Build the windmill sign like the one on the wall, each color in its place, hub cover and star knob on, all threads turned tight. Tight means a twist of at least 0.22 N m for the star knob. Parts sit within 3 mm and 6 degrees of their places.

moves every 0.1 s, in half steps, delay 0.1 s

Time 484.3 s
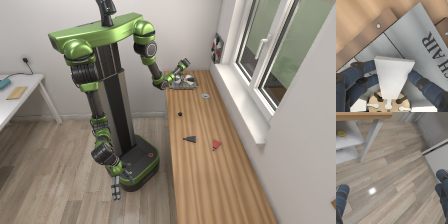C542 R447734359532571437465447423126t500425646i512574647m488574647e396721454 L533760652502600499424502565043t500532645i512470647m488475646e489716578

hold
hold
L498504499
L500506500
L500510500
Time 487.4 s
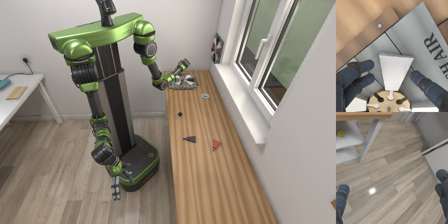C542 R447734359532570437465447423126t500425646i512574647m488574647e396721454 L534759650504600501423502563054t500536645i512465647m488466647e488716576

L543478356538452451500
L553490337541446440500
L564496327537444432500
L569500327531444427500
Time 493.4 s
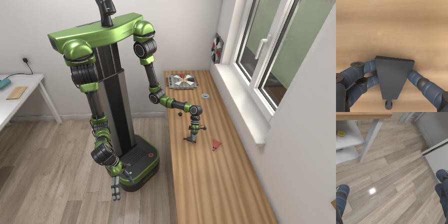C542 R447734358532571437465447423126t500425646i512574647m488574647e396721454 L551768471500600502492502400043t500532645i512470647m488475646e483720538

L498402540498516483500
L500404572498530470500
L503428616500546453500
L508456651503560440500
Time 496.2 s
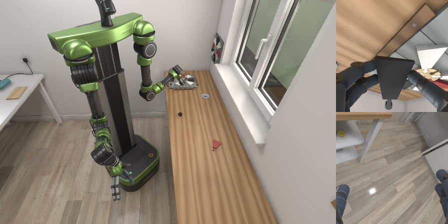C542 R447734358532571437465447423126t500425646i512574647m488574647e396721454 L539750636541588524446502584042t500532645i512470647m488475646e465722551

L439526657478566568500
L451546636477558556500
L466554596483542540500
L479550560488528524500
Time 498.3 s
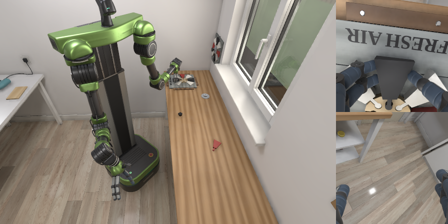C542 R447734359532571437465447423126t500425646i512574647m488574647e396721454 L525763668499600498492502600042t500532645i512470647m488475646e482717578

L499502502
L498504499
L498502499
hold
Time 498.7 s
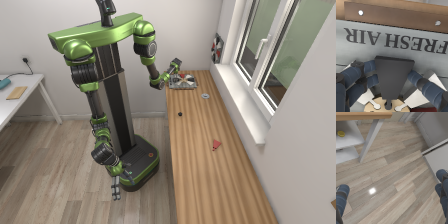C542 R447734359532571437465447423126t500425646i512574647m488574647e396721454 L525764668499600498492501600042t500532645i512470647m488475646e482717579

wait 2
L497500500
L497502500t500494499i500506498m500504499
L497504500t500498500i500502500m500501500
L498506499t500501500i500499500m500499500
Lt500502500i500498500m500498500
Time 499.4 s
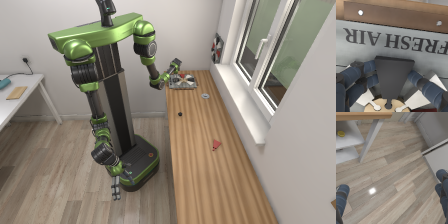C542 R447734359532571437465447423126t500425646i512574647m488574647e396721454 L525764668499600498492502600043t500532645i512470646m488475646e482717578

L500500500t500503500i500497500m500497500
L499484502t500503500i500496500m500496500
L500466497501502498500i500497500m500497500
L504442485507504498500t500500501m500494500
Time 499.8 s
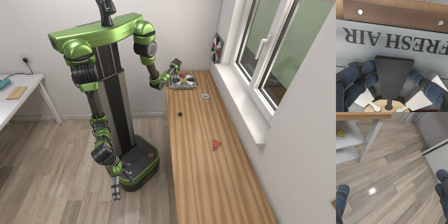C542 R447734359532571437465447423126t500425646i512574647m488574647e396721454 L525765668499600498492502600048t500535645i512468647m488472646e482717578

L512426466515510497500t500502500i500496500m500492500
L527432432529518496500t500504500i500495500m500491500
L541448396544528497500
L555470364557536497500
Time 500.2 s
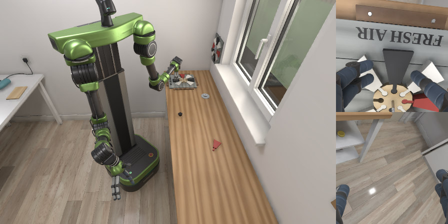C542 R447734359532570437465447423126t500425646i512574647m488574647e396721454 L527755664500600505496495600058t500538645i512463647m488464646e480718574

L564484343567542498500
L568494331571544501500
L571500325571544504500
L572502326565544506500
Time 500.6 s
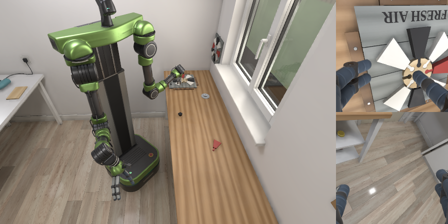C542 R447734358532571437465447423126t500425646i512574647m488574647e396721454 L537752643505593536514464592062t500540645i512461647m488461646e467722553

L574502328555544509500
L574502331539544509500
L574502331524544512500
L573502332511544512500
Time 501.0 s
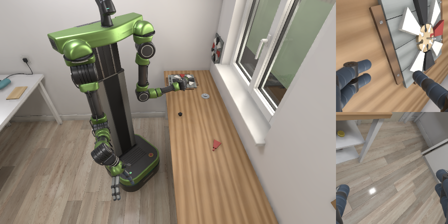C542 R447734359532571437465447423126t500425646i512574647m488574647e396721454 L548751617511578561535439571062t500540645i512461647m488461646e452722548

L573502332503544513500
L572502334500546510500
L572502334498546509500
L572502334499546507500
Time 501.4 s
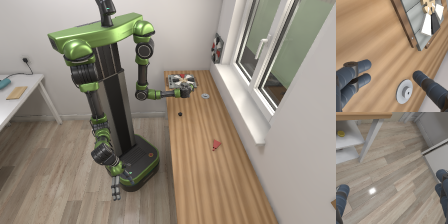C542 R447734359532571437465447423126t500425646i512574647m488574647e396721454 L559751592521576562554438557062t500540645i512461647m488461646e452722552

L573500332499546507500
L571502331502546507500
L571502331503546505500
L570502332505546504500
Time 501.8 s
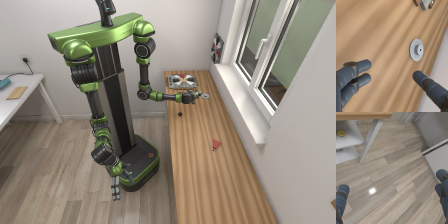C542 R447734359532571437465447423126t500425646i512574647m488574647e396721454 L571751566532576556568440542062t500540645i512461647m488461646e459722553

L572502334506546505500
L573504332506544508500
L573506332507544511500
L574512333502542520500
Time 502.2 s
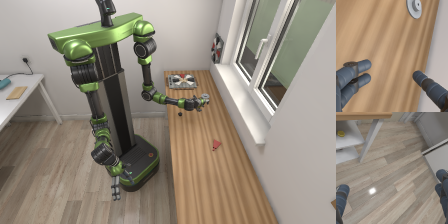C542 R447734359532571437465447423126t500425646i512574647m488574647e396721454 L581752544542575551577441525062t500540645i512461647m488461646e468722549

L573516335496542530500
L575520336486540543500
L576522337477542553500
L578522339469542563500
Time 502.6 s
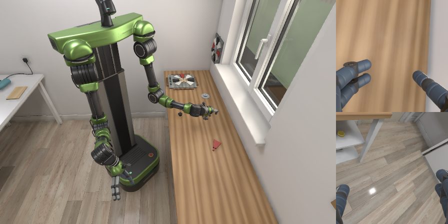C542 R447734358532571437465447423126t500425646i512574647m488574647e396721454 L594754515542581541588452505062t500540645i512461647m488461646e483720539

L578522342465544565500
L576518347461544564500
L571514356460542558500
L558508385463534545500
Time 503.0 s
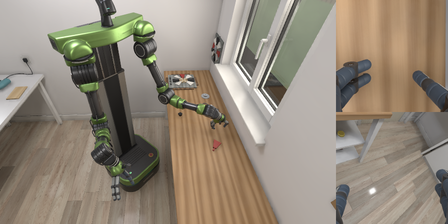C542 R447734358532571437465447423126t500425646i512574647m488574647e396721454 L605759489519596520598483489062t500540645i512461647m488461646e504710526

L541504415471526533500
L523502449
L512500476490508510500
hold
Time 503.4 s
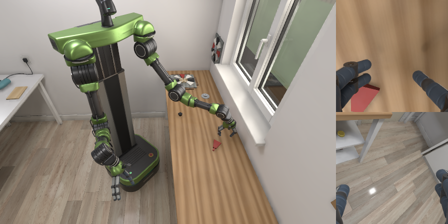C542 R447734358532571437465447423126t500425646i512574647m488574647e396721454 L613761473500600503597501474062t500540645i512461647m488461646e521697519

hold
hold
hold
B499501499
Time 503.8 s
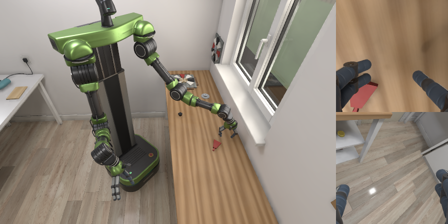C542 R447734359532571437465447423126t500425646i512574647m488574647e396721454 L613761472498600501596502473062t500540645i512461647m488461646e522695519

B494506492
B484515479
B472526465
B463536453
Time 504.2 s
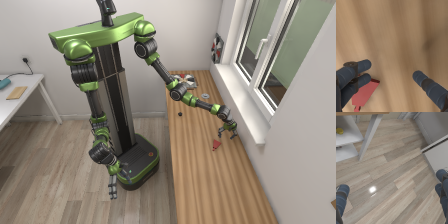C542 R441735361530571436462447424126t500425646i512574647m488574647e394721458 L611761469498600501595502469062t500540645i512461647m488461646e522695519

B458542447
B457543444
B460539448
B467533456
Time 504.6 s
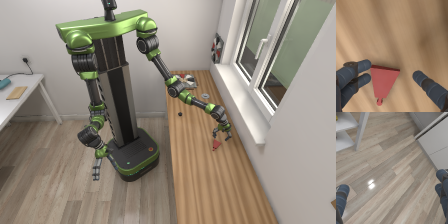C542 R415733385520570432451447431126t500425646i512574647m488574647e384721484 L600760465498600501590502455062t500540645i512461647m488461646e519696527

B476524468
B488512483
hold
hold
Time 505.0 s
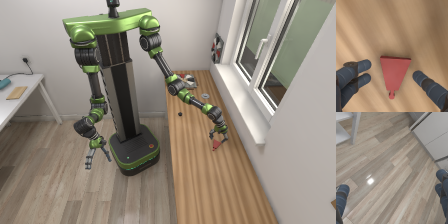C542 R404733397514570430446446435126t500425646i512574647m488574647e380721502 L594761463498600501586502449062t500540645i512461647m488461646e519695531

hold
hold
L499494508
hold
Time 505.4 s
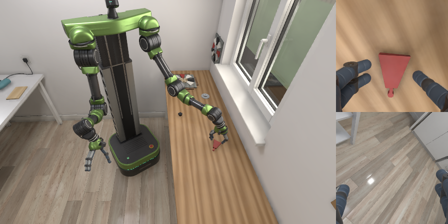C542 R404734395515571431446447435126t500425646i512574647m488574647e380721501 L594761461498600502586502449062t500540645i512461647m488461646e519695530

hold
hold
hold
hold
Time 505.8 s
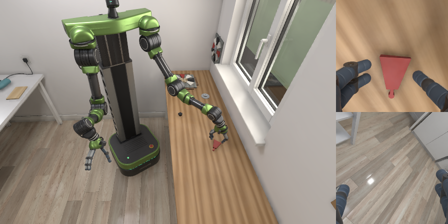C542 R404734396515571431446447435126t500425646i512574647m488574647e380721501 L594761462498600501586502449062t500540645i512461647m488461646e519695531

hold
hold
hold
L500498500
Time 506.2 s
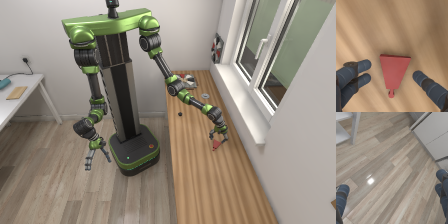C542 R404734396515571431446447435126t500425646i512574647m488574647e380721501 L594761462498600501586502449062t500540645i512461647m488461646e519695531

L499498497
L501500494
L501506494
L500516496
L499528497
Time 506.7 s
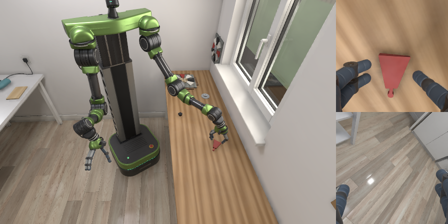C542 R404734396515571431446447435126t500425646i512574647m488574647e380721501 L594761461498600501586502449062t500540645i512461647m488461646e519694530

L497536501
L499538502t500496500i500504500m500504500
L499530502t500495500i500505500m500505500
L499520502t500495500i500505500m500505500
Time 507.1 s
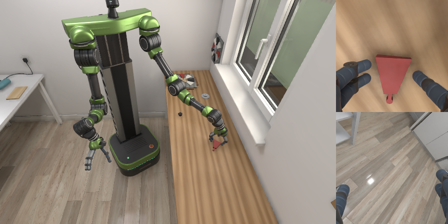C542 R404734396515571431446447435126t500425646i512574647m488574647e380721501 L594766461498600502586502449061t500540645i512461647m488461646e520693529

L499510502t500495500i500505500m500505500
Lt500495500i500505500m500505500
Lt500495500i500505500m500505500
Lt500495500i500505500m500505500
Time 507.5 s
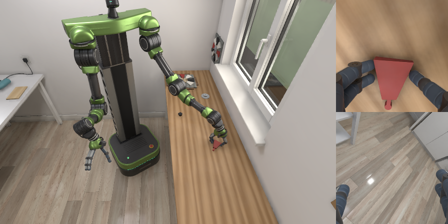C542 R404734396515571431446447435126t500425646i512574647m488574647e380721501 L595768460499600501586502449050t500534645i512467647m488467646e521692528

Lt500501500i500501500m500505500
Lt500501500m500505500
Lm500505500
Lm500499500
Lt500496499i500504499m500501499
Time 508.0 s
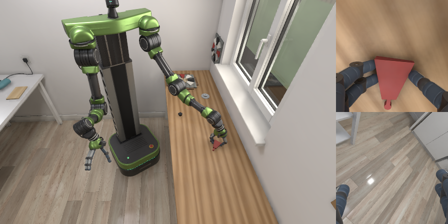C542 R404734396515571431446447435126t500425646i512574647m488574647e380721501 L595769460499600501586502449046t500534645i512469647m488474647e521692528

Lt500492499i500506499m500504499
Lt500490498i500507498m500507498
Lm500506499
Li500507499m500506499
hold
L497498503
hold
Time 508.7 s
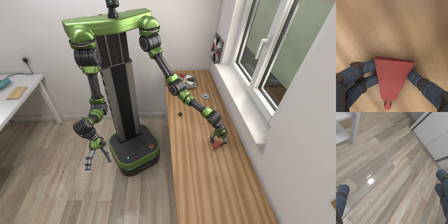C542 R404734396515571431446447435126t500425646i512574647m488574647e380721501 L595769460499600501586502449043t500532645i512470647m488474646e521692528

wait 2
R499496502 L498496504
R499488502e501490498 L498488504e503486497
R499476502e501478498 L498476504e503472497
R499462502e501462498 L499460502e504456495
R499448502e502450496 L499446502e503446497
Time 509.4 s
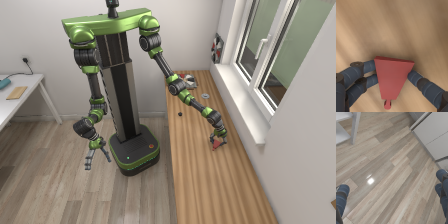C542 R404733396515571431446447435126t500425646i512574647m488574647e380720501 L595768461498600501586502449043t500532645i512470647m488474646e520691529

R499436502e501444494 L499434502e503442499
R499430502e501440492 L499428502e500442500
R499432502e501440494 L497432501e501440498
R499436502e500440496 L497436501e503438499
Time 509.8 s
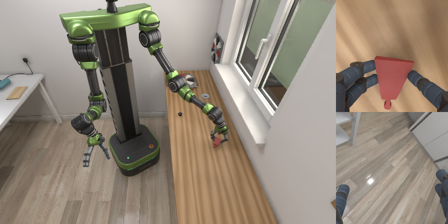C542 R404724396515571431446447435126t500425646i512574647m488574647e380712501 L595759461498600501586502449043t500532645i512470647m488474646e520684529

R497440501e502440496 L497438501e503436497
R497440501e501440498 L499438502e503436497
R497438501e502440496 L499436502e503436497
R499440502e501440498 L499440502e503436497
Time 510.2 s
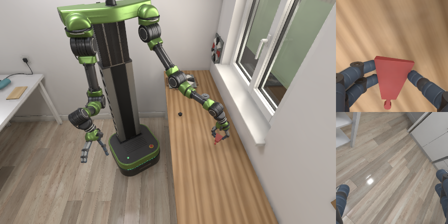C542 R404714396515571431446447435126t500425646i512574647m488574647e380703501 L594749460498600501586502449043t500532645i512470647m488474646e520675529

R499440502e501440498 L499438502e503436497
R499442502e501440498 L498440504e503436497
R499440502e501440498 L498438504e503436497
R499440502e501440498 L498440504e503436497
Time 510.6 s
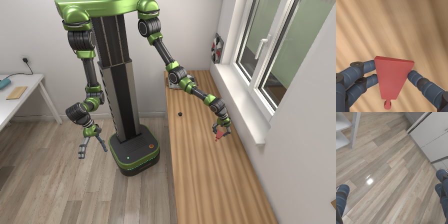C542 R404706396515571431446447435126t500425646i512574647m488574647e380694501 L595741460498600501586502449043t500532645i512470647m488474646e520666529

R499440502e501440498 L499438502e503436497
R499442502e501442498 L497440501e504436495
R499442502e501442498 L497438501e503436497
R499440502e501440498 L497440501e503436497
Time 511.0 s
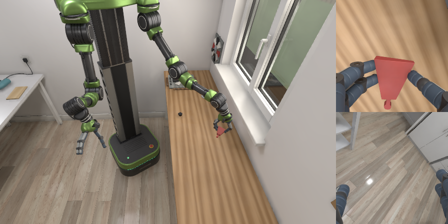C542 R404696396515571431446447435126t500425646i512574647m488574647e380685501 L595731461498600501586502449043t500532645i512470647m488474646e520657529

R499440502e501440498 L499440502e503436497
R499446502e500442500 L498446504e504434495
R499458502e501446503 L498456504e507436494
R497472501e501460503 L498470504e507452494
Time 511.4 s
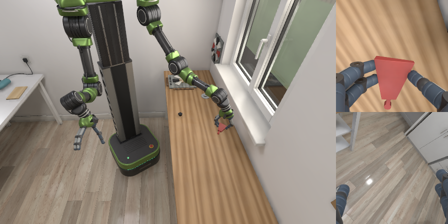C542 R404687396515571431446447435126t500425646i512574647m488574647e380676501 L595722460498600501586502449043t500532645i512470647m488474646e520648529

hold
hold
hold
hold
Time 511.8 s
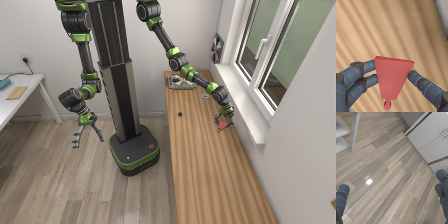C542 R404684396515571431446447435126t500425646i512574647m488574647e380671501 L595719461498600501586502449043t500532645i512470647m488474646e521642528

L497498507499496497500
L492498518499490493500
R498498504 L484502545497474481500
L477504575496458470500
R498498504 L466512610492438455500
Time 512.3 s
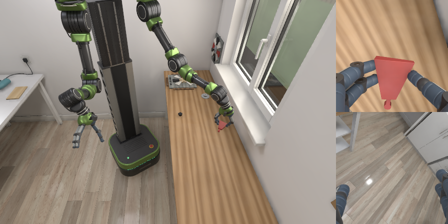C542 R404684396515571431446447435126t500425646i512574647m488574647e380671501 L594719462501600501588499453043t500532645i512470647m488474646e518646531

L459516635486424443500
L454522652477416435500
L455526659469414431500
L456532662460414432500
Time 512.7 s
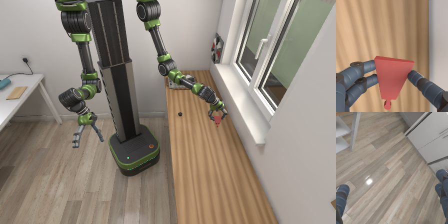C542 R404684396515571431446447435126t500425646i512574647m488574647e380671502 L589722480526596500596474487043t500532645i512470647m488474646e500663546

L456540662456416436500
L457546665452418446500
L458550667451418458500
L459552670451418472500
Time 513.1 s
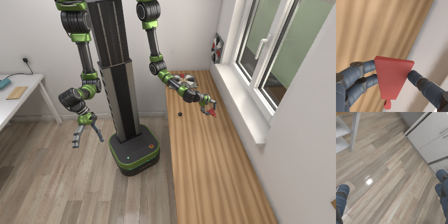C542 R404684396515571431446447435126t500425646i512574647m488574647e380671501 L584726502554584500580449531043t500532645i512470647m488474646e484671563

L458554672452416485500
L458554672451416491500
L458556672452416494500
L458556672453416492500
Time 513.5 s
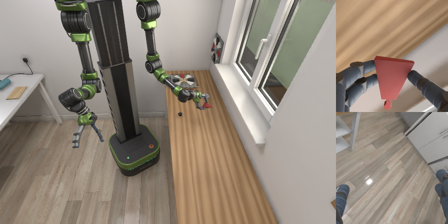C542 R404684396515571431446447435126t500425646i512574647m488574647e380671501 L578734528565576505550453573043t500532645i512470647m488474646e476672573

L458556672455414493500
L458554672455414488500
L455554673455414488500
L455550673456416485500
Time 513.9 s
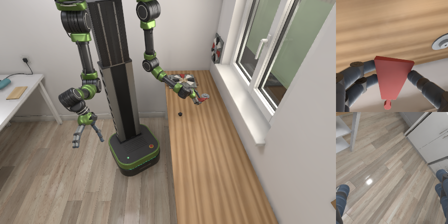C542 R404684396515571431446447435126t500425646i512574647m488574647e380671501 L571744558563576515504477597043t500532645i512470647m488474646e470672578

L456546671455416484500
L456538671452418489500
L459530670448418494500
L459522670442418507500
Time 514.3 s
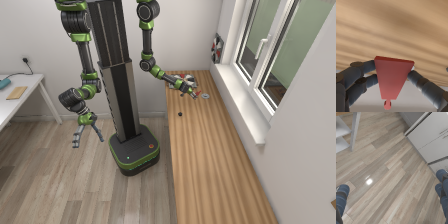C542 R404684396515571431446447435126t500425646i512574647m488574647e380671501 L564752584560576524460502592043t500532645i512470647m488474646e464672580

L461514669437416518500
L466506669434414530500
L467502671434412539500
L469500672438408545500
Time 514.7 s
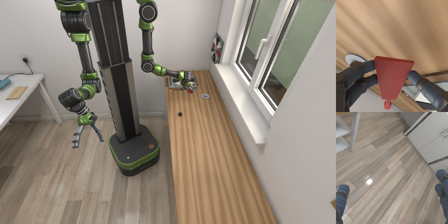C542 R404684396515571431446447435126t500425646i512574647m488574647e380671501 L557755610544587522424523561043t500532645i512470647m488474646e467672576

L469500668446410548500
L473508648455418546500
L476516623467432540500
L483518582479454528500
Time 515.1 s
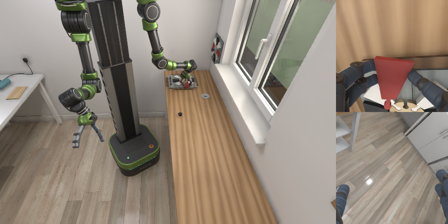C542 R404684396515571431446447435126t500425646i512574647m488574647e380671501 L552757635515599507402514512043t500532645i512470647m488474646e491670589

L487516549487472518500
L491510520
hold
hold
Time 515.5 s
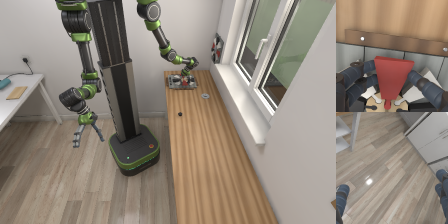C542 R405684396515570431446447435126t500425646i512574647m488574647e380671501 L550760646502600499400502490043t500532645i512470647m488474646e506662603

hold
L499500502
hold
hold
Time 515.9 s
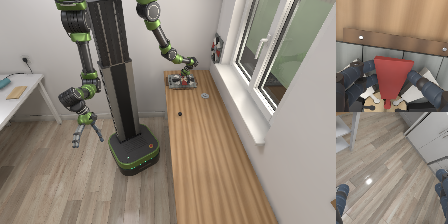C542 R404684396515571431446447435126t500425646i512574647m488574647e380671501 L549760646501600499401501490043t500532645i512470647m488474646e507662603

hold
L498502499
L498506499503500499500
L499508502
